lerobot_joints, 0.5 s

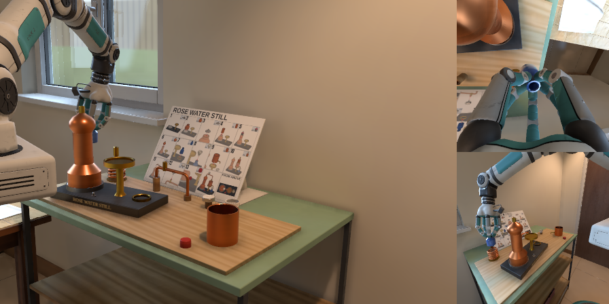R joints -46 48 67 15 65 -20, 493 528 219, -16 17 -97, 51 85 7, 20, tips 0 -18 146, 16 -5 147, 10 14 146, -11 15 146, -17 -6 145. Torso joints 774. Base. Camera -105 -936 492, 62 75 -23, 78 -63 3
{"j1.pos": -45.5, "j2.pos": 47.9, "j3.pos": 66.6, "j4.pos": 15.2, "j5.pos": 65.3, "j6.pos": -20.2, "grip.pos": 12, "thumb_x.pos": 0.0, "thumb_y.pos": -17.6, "thumb_z.pos": 146.3, "index_x.pos": 16.3, "index_y.pos": -5.4, "index_z.pos": 146.5, "middle_x.pos": 10.4, "middle_y.pos": 14.4, "middle_z.pos": 146.1, "ring_x.pos": -10.9, "ring_y.pos": 14.6, "ring_z.pos": 146.1, "little_x.pos": -17.3, "little_y.pos": -5.8, "little_z.pos": 145.4, "t1.pos": 774.0, "forward.pos": 0.0, "left.pos": 0.0, "turn_left.pos": 0.0}

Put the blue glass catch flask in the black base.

{"j1.pos": -36.6, "j2.pos": 37.2, "j3.pos": 81.3, "j4.pos": 15.5, "j5.pos": 62.1, "j6.pos": -25.6, "grip.pos": 3, "thumb_x.pos": 0.0, "thumb_y.pos": -7.3, "thumb_z.pos": 141.0, "index_x.pos": 0.6, "index_y.pos": -0.6, "index_z.pos": 137.5, "middle_x.pos": 1.7, "middle_y.pos": 2.6, "middle_z.pos": 138.4, "ring_x.pos": -0.6, "ring_y.pos": 3.5, "ring_z.pos": 138.1, "little_x.pos": -4.9, "little_y.pos": -2.4, "little_z.pos": 138.9, "t1.pos": 774.1, "forward.pos": 0.0, "left.pos": 0.0, "turn_left.pos": 0.0}
